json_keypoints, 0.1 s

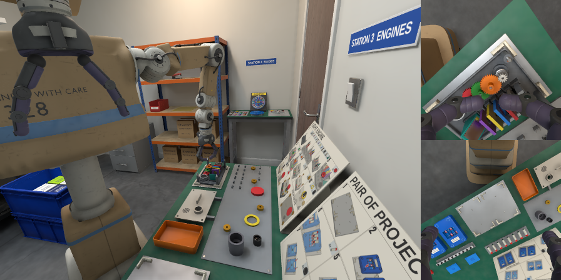R 284 10 1228, 0 0 -100, 0 100 0, 126, tips 0 -74 146, 0 74 147. L -25 528 850, 1 0 -100, 11 99 0, 17, tips 0 17 130, 0 -16 131. Base. Camera 674 -28 1287, -72 60 -34, 66 75 -7
{"right": {"points": [284.4, 10.4, 1348.2, 284.1, -63.0, 1228.4, 284.1, 83.1, 1228.0], "thumb": [0.0, -74.4, 146.1], "index": [0.0, 73.6, 146.7]}, "left": {"points": [-25.5, 527.8, 970.1, -22.9, 546.2, 850.2, -26.9, 509.8, 850.1], "thumb": [0.0, 17.1, 130.1], "index": [0.0, -16.0, 130.6]}, "base": [0.0, 0.0, 0.000]}

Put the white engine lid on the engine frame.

{"right": {"points": [284.1, 10.3, 1348.3, 284.0, -63.0, 1228.4, 284.0, 83.1, 1228.1]}, "left": {"points": [-21.6, 523.0, 970.7, -18.6, 541.2, 850.7, -23.6, 504.8, 850.6], "thumb": [0.0, 16.2, 129.7], "index": [0.0, -15.6, 129.9]}, "base": [-0.1, 0.0, 0.000]}
